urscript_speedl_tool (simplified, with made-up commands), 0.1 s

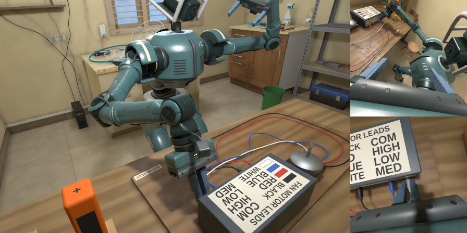R 47 398 333, 24 90 -36, -82 -1 -57, 10. L 277 76 964, -68 56 -48, -70 -31 64, 110. Base. Camera 460, -2 49 87, 100 4 0

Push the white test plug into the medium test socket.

right: speedl(in_tool([0.003, 0.002, 0.003, 0.00, 0.00, 0.00]), a=5)
right: rq_move(195)
left: speedl(in_tool([0.000, 0.000, 0.000, 0.00, 0.00, 0.00]), a=5)
left: rq_move(0)
set_base([0.000, 0.000, 0.00])
